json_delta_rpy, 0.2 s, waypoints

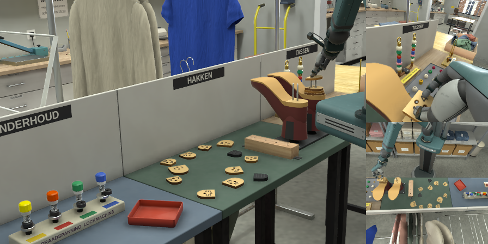R 678 -215 1058, 42 28 -86, 56 -83 1, 10, tips 15 28 123, 16 64 124, 7 44 73. Base. Camera -924 1005 1440, 89 -36 -28, -39 -92 -4

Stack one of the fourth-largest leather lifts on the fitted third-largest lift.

{"arm": {"position": {"x": -0.6, "y": 0.2, "z": -32.7}, "rotation": {"roll": 0.0, "pitch": 0.1, "yaw": 0.1}, "grip": 0.19, "thumb": {"thumb_x": -0.7, "thumb_y": -5.0, "thumb_z": 0.8}, "index": {"index_x": -0.3, "index_y": 6.7, "index_z": 1.4}, "middle": {"middle_x": -0.1, "middle_y": -0.2, "middle_z": 0.2}}, "base": {"forward": 0.1, "left": 0.0, "turn_left": 0.0}}
